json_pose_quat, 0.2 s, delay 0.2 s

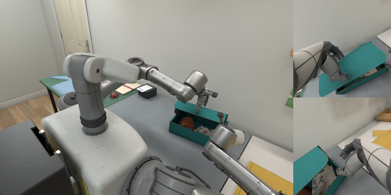R 627 -208 141, 54 51 -67, 63 -77 -8, 42, tips 14 21 134, 25 81 135, 7 78 135, -11 79 131. L 632 -50 227, 8 1 -100, -98 -17 -8, 63, tips 12 -11 134, 25 -89 135, 7 -90 135, -11 -90 132. Base. Camera -110 -346 724, 63 59 -51, 69 -73 1
{"right": {"position": [0.627, -0.208, 0.141], "rotation": [0.172, -0.866, -0.290, -0.371], "gripper": 0.042, "thumb": [0.014, 0.021, 0.134], "index": [0.025, 0.081, 0.135], "middle": [0.007, 0.078, 0.135], "ring": [-0.011, 0.079, 0.131]}, "left": {"position": [0.632, -0.050, 0.227], "rotation": [0.032, -0.766, 0.642, -0.027], "gripper": 0.063, "thumb": [0.012, -0.011, 0.134], "index": [0.025, -0.089, 0.135], "middle": [0.007, -0.090, 0.135], "ring": [-0.011, -0.090, 0.132]}, "base": [0.000, 0.000, 0.000]}

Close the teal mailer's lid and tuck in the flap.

{"right": {"position": [0.628, -0.246, 0.160], "rotation": [0.095, -0.863, -0.435, -0.239], "gripper": 0.039, "thumb": [0.014, 0.022, 0.134], "index": [0.025, 0.080, 0.135]}, "left": {"rotation": [0.033, -0.766, 0.642, -0.027], "gripper": 0.062, "thumb": [0.012, -0.012, 0.134], "middle": [0.007, -0.089, 0.135], "ring": [-0.011, -0.089, 0.132]}}
